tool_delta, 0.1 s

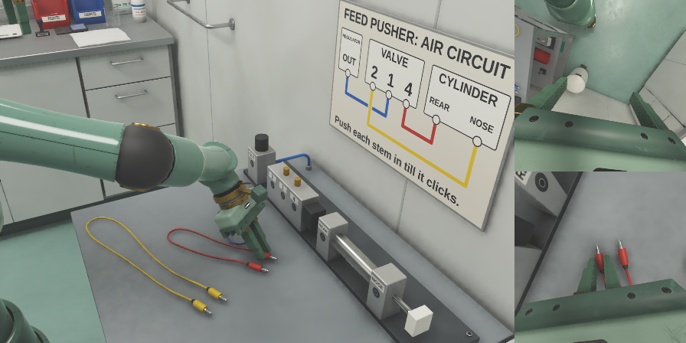R 8 663 774, 45 87 -22, -45 1 -89, 13. L -598 315 1230, 0 100 0, -62 0 79, 110. Base. Camera 680, 0 52 85, 100 0 0

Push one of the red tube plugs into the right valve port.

R500500500500500500487 L500500500 B500500500
